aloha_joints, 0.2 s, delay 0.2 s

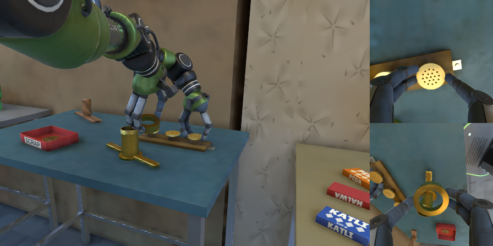R joints -43 -19 109 -21 -41 -135, 364 34 148, 12 29 -95, -96 -21 -19, 54, tips 0 -38 145, 12 33 146, -12 34 146. L joints -7 24 46 42 -61 86, 600 94 45, 7 3 -100, 15 -99 -2, 47, tips 0 33 145, 12 -31 147, -12 -33 146. Torso joints 829. Base. Camera -1 -509 328, 65 71 -28, 74 -67 1
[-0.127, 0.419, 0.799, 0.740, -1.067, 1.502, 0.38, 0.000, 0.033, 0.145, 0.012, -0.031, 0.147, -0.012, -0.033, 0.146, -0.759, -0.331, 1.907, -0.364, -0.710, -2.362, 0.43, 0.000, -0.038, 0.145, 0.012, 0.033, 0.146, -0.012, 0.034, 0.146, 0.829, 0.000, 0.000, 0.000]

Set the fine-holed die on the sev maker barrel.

[-0.126, 0.381, 0.923, 0.711, -1.132, 1.565, 0.24, 0.000, 0.016, 0.142, 0.012, -0.019, 0.143, -0.012, -0.018, 0.143, -0.759, -0.332, 1.909, -0.364, -0.711, -2.362, 0.31, 0.000, -0.020, 0.141, 0.012, 0.019, 0.143, -0.012, 0.019, 0.143, 0.829, 0.000, 0.000, 0.000]
